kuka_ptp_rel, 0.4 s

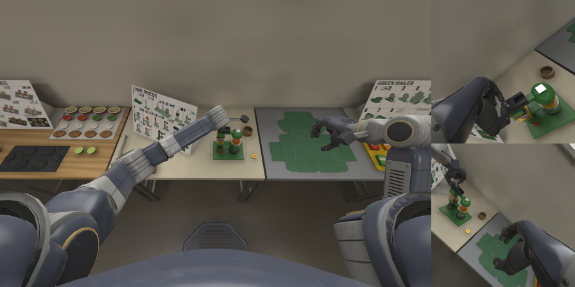R joints 91 44 -63 116 57 -90 -8, 402 -363 382, 1 0 -100, 98 18 1, 39, tips 15 19 124, 23 74 126, 6 74 125, -10 40 66, -21 40 59. L joints 4 47 -65 69 9 -70 59, 580 -22 232, 3 0 -100, -100 0 -3, 3, tips 17 -33 107, 18 -58 108, 7 -44 67, -10 -41 60, -21 -40 54. Torso joints 820. Base. Head 0 58. Camera 103 -2 847, 53 0 -85, 0 -100 0

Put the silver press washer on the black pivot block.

R: GRIP(39.5)
L: PTP_REL {A1 -0.18, A2 -0.64, A3 -0.16, A4 -1.02, A5 -0.60, A6 1.23, A7 0.34}
L: GRIP(0.0)
